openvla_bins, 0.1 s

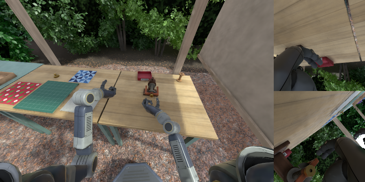R 105 66 657, 14 -71 69, -94 12 32, 64, tips 15 7 124, 24 86 125, 7 86 125, -10 40 66, -21 39 60. L -188 -38 623, 3 -71 70, -45 -64 -63, 60, tips 15 -9 124, 24 -84 125, 6 -84 125, -10 -40 66, -21 -39 60. Base. Camera 637, 0 -70 -71

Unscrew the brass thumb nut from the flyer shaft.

128 127 129 128 128 128 155 128 132 128 128 124 128 128 124 128 128 128 128 128 128 128 128 128 128 128 128 128 160 128 128 128 128 128 128 128 128 128 128 128 128 128 128 128 128 128 128
